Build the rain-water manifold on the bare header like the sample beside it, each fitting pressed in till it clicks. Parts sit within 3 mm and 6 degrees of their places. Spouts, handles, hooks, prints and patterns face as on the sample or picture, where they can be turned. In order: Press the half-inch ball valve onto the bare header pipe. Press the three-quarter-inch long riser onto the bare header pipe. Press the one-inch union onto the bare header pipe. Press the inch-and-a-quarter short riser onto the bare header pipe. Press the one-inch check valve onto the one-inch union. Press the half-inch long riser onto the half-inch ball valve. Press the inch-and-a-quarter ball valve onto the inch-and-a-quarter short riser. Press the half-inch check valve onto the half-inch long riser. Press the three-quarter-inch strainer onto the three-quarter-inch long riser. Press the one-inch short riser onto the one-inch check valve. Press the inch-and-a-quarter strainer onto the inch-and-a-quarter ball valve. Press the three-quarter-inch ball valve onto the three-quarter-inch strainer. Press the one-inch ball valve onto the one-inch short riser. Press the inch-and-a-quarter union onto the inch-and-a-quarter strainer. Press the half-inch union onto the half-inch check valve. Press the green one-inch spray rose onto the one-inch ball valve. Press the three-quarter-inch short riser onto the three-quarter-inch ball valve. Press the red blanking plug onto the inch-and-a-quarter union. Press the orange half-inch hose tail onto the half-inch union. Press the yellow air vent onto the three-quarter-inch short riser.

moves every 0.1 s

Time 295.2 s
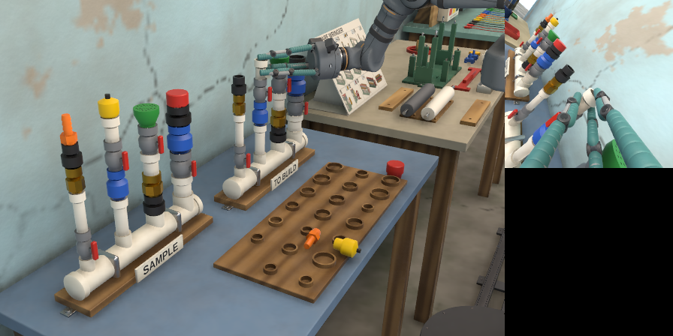C526 R508603619403502477498400498031e602553611

R499519499
R496502501500500499500
hold
R497502501501500500500
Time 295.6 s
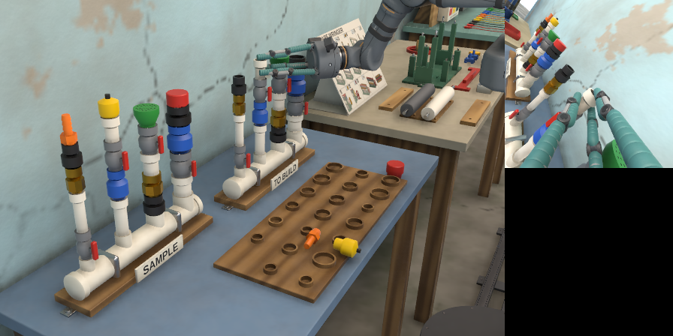C526 R507603619403504477496400498031e602552611

hold
hold
R498502500501501500500
R498501500502501499500
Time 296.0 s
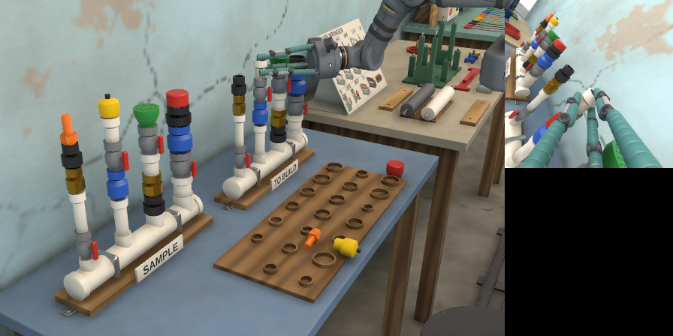C526 R507603619403504477496400498031e602552611

R499501500
hold
hold
R499501501501501500514
hold
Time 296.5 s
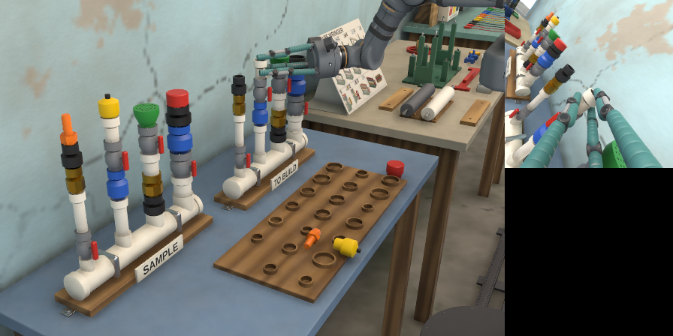C526 R507603619403505477496400497031e602551611

hold
hold
hold
hold
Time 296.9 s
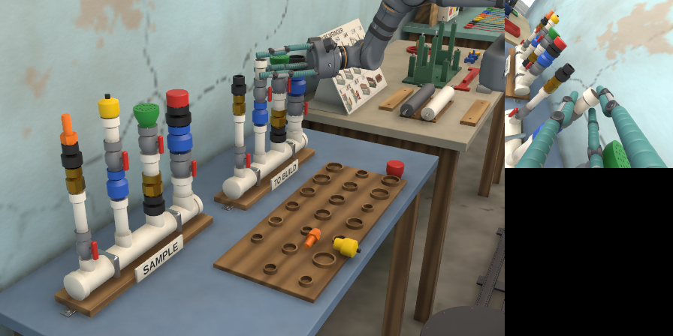C526 R507603619403505478496400497045e602551611

R501500500
R505500501
R511499503
R520500506500499498500
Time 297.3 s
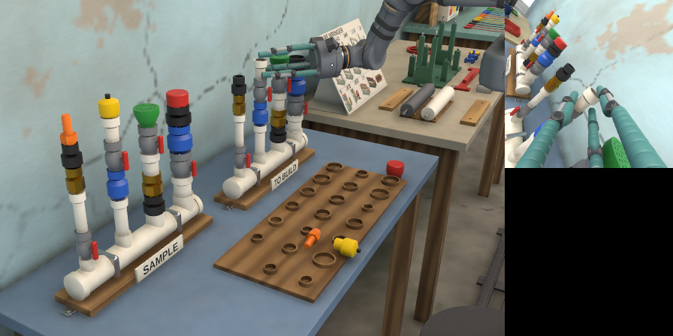C526 R509603620403505478496400496045e603550611

R526502506500497495500e510485514
R526504505501496491500
R523508503502494487500
R521511501502494484500
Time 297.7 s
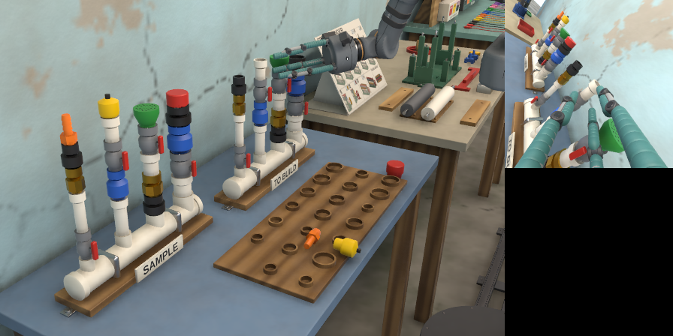C526 R520605621405517473483402495045e608542616

R521512501503494483500
R521514502503494482500
R522515502504495482522
R523516502505496482500
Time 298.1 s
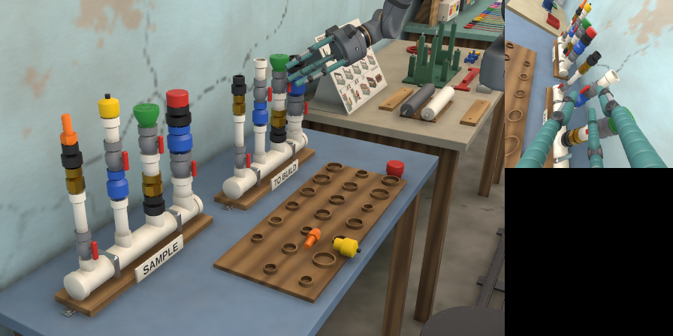C526 R530610622415542468459409489045e610531617

R525516502505496483500
R526517503505497483500
R526518503506497482500
R527518503507497482500
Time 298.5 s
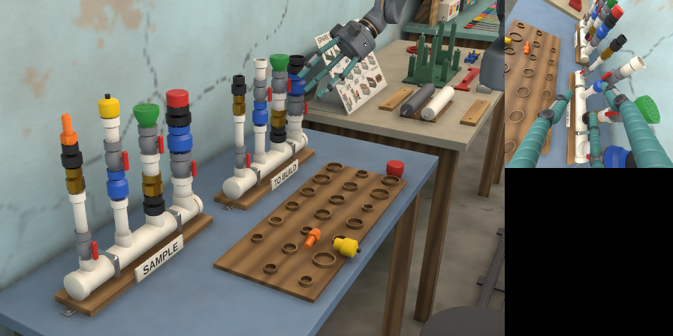C526 R541618623431565468438424481067e611523616

R528519502507497482500
R530520502507497483500
R530521503507497483500
R531522504508498483500
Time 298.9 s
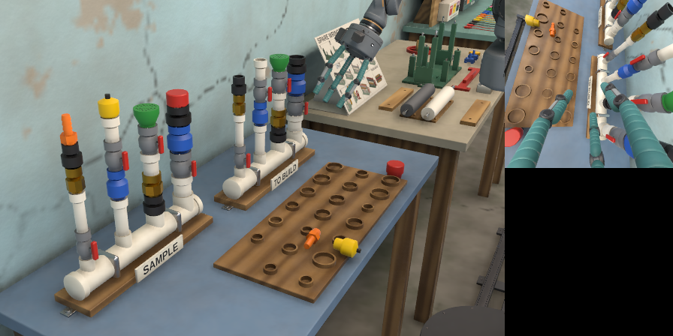C526 R554626624451583473422444472067e609517615

R533523504509498483500
R535524503509497483500
R537526504509497483500
R539528504509496484500
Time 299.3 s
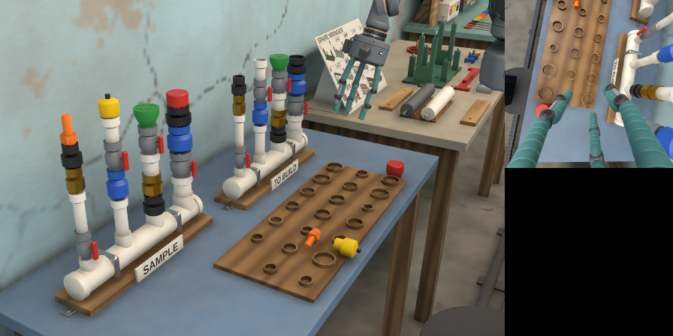C526 R569636625474595483412469464067e606516614

R540529504509496484500
R542531504509497486500
R543533505508498488500
R543534504506500491500
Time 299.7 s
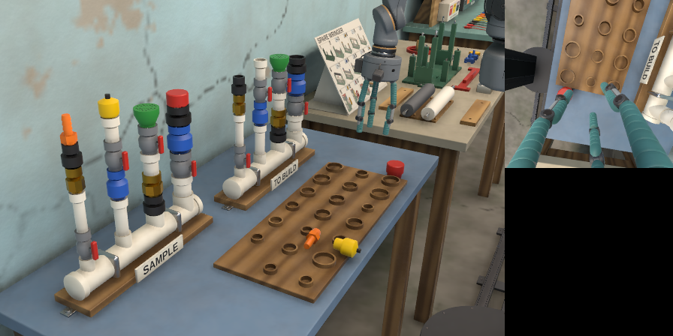C526 R586649627494600493410492458067e602520617

R541534503505503495500
R536532502503505499500
R530530501502507501500
R519523500501506501500
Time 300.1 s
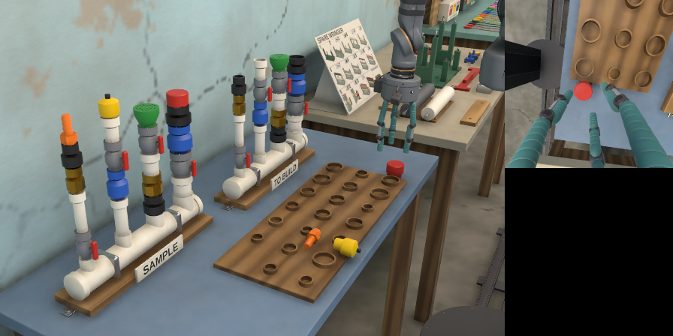C526 R602663628497600498407496464067e611532618

R509514500501503501500
R502507501
hold
hold
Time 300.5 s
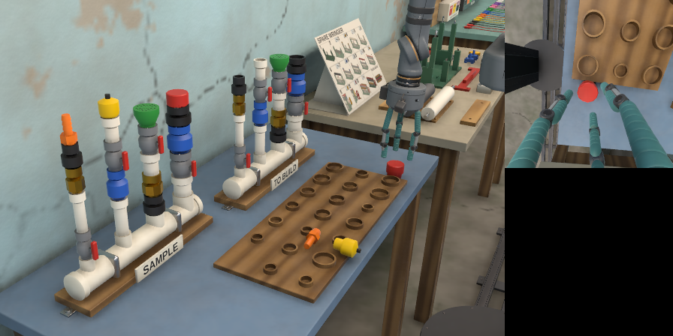C526 R604667628496600499406496467067e614536617

hold
hold
R500504500
R501509499499500499500
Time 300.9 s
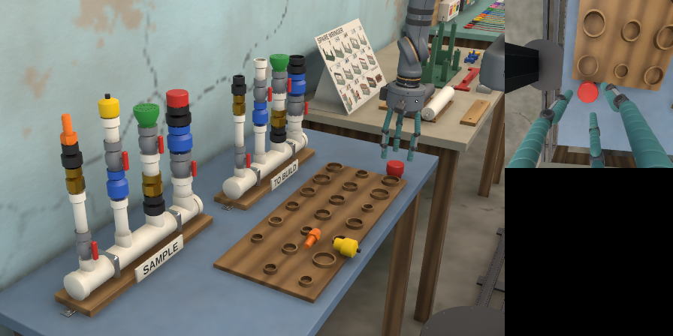C526 R604668628496600499406496467067e614536617

R501516498499501498500
R499520499
R499520499
R500516499
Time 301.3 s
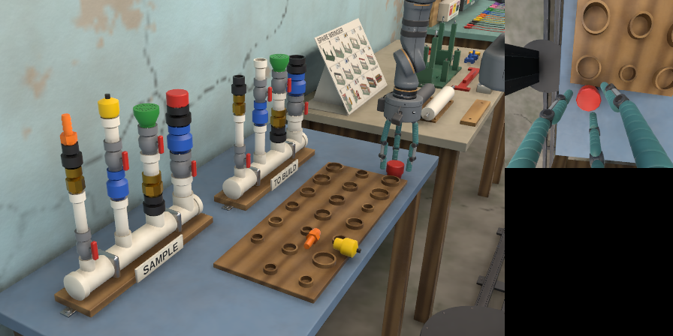C526 R604677627498600498405497467067e612544619

R501510500
R500505501500500500460
R499502501500500500460
R499501500500500500460
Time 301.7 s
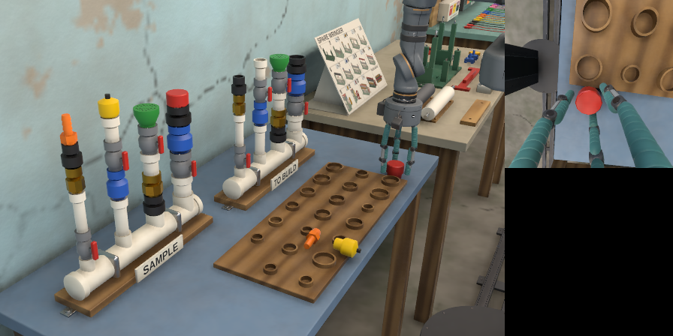C526 R604679627498600498406497467058e611547619

R500500500500500500460
R500500500500500500460
R500500500500500500460
R500500500500500500490
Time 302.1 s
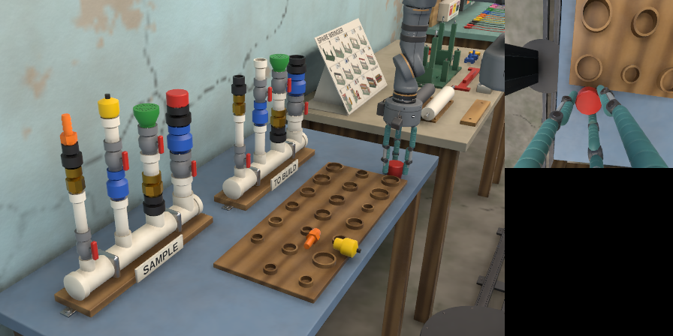C526 R604679627498600498406497467048e611547619

R500500500500500500490
R500499500500500500490
R500496500
R500491500
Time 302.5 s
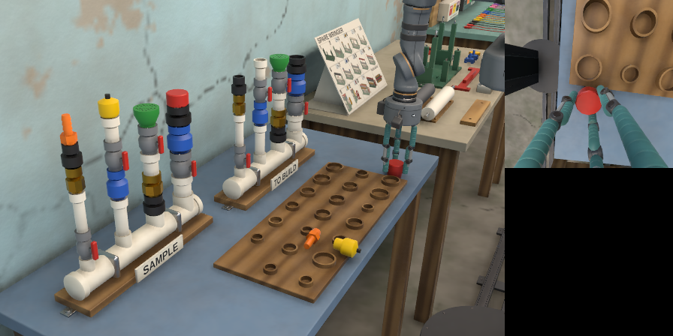C526 R604678627498600498406497467047e611546619

R501480500
R501472499500500500500
R500473500
R500479500
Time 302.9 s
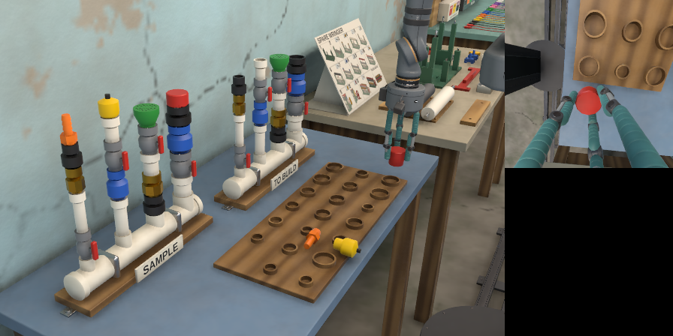C526 R604667627497600499406497467047e612536618

R500488500
hold
hold
hold
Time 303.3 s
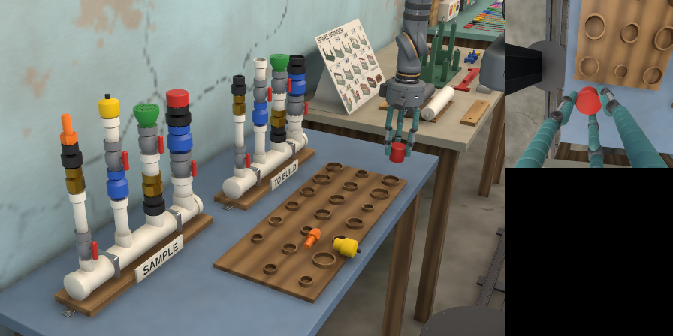C526 R604665627498600498405497467047e612533618

R496495502499502501500
R491489504498505501500
R483479507496509502500
R476470510494511503500e496476506
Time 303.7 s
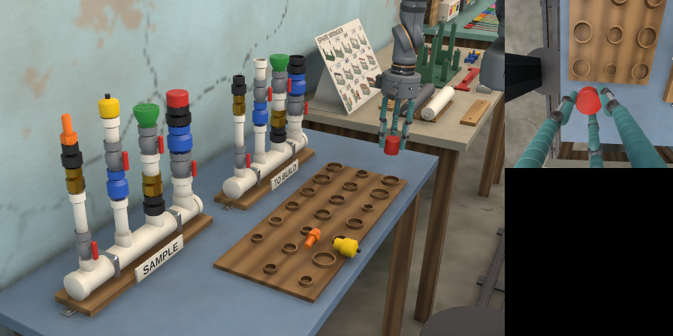C526 R599658629495600495403494477047e610529620

R472463513494511503500
R470461514495510503500
R467460515496508502500
R466460515498507502500
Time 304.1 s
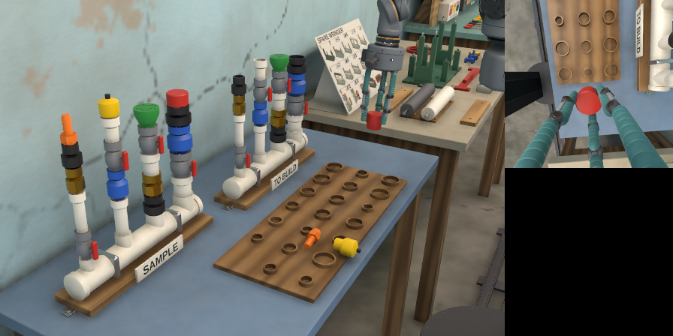C526 R586641636490599490401489491047e607517621

R466460515499506502500
R466460515499505501500e494483492
R466460516500504501500
R465461516501504501500
